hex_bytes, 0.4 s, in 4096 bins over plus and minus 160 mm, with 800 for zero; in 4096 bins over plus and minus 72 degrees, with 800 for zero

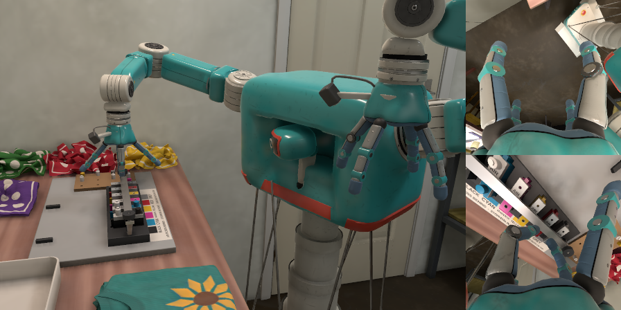R -282 368 1010, 0 100 -1, -31 1 95, 20, tips 0 -17 123, 95 0 110, 0 16 123, -96 0 109. L 216 187 524, 0 100 -1, -64 1 77, 126, tips 0 73 123, 73 0 123, 0 -73 123, -73 0 123. Base. Camera 488, 1 30 95, 100 -3 0

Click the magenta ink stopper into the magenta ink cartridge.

709CFE843807804733D708008008008008008008008008008008008007FC8007FF800800800000800800800800800800800800800800800800800800800
